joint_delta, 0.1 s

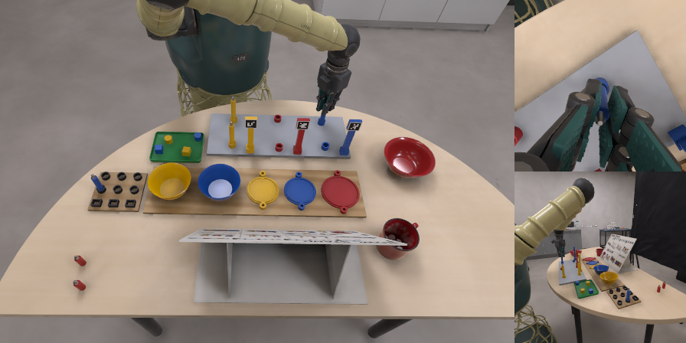R joints 128 6 67 115 -59 -61 -16, 499 187 97, -1 1 -100, 95 32 0, 11. Torso joints 416. Camera 1148 -331 827, -53 24 -81, 36 93 4

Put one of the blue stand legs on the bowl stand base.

R499499496504493509504489
